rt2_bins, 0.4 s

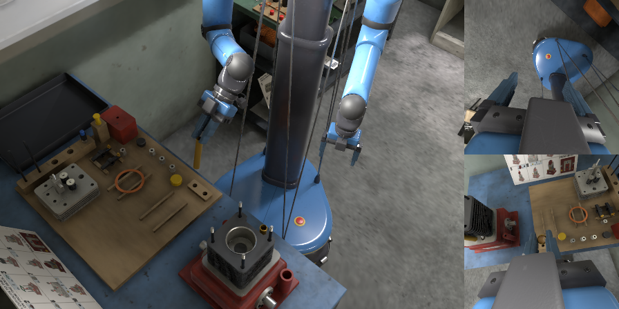R 401 -156 1038, 64 -27 -72, -39 -92 1, 19. L 160 216 844, 0 0 -100, 0 -100 0, 94. Base. Camera 1190 214 2040, -59 -21 -78, -35 94 2

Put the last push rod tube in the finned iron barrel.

0 149 199 128 126 126 128 255 128 128 128 128 128 128 0 128 128 128
